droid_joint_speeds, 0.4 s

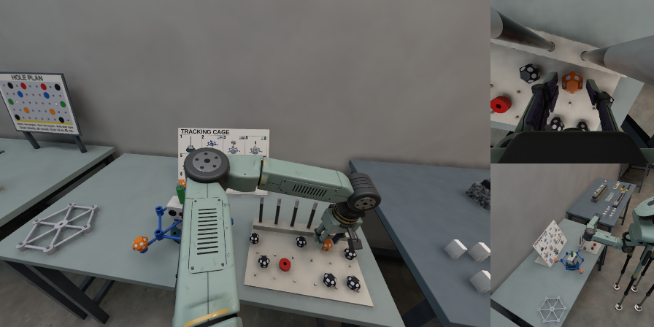R joints -3 104 94 114 86 82 78, 523 -372 43, 14 -2 -99, -16 -99 0, 50. Torso joints 620. Base. Camera 242 -22 582, 81 -21 -55, -25 -97 0

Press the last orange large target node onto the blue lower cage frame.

[0.01, -0.03, 0.04, 0.00, 0.04, -0.03, -0.01, 0.58, 0.000, 0.000, 0.000, 0.000]
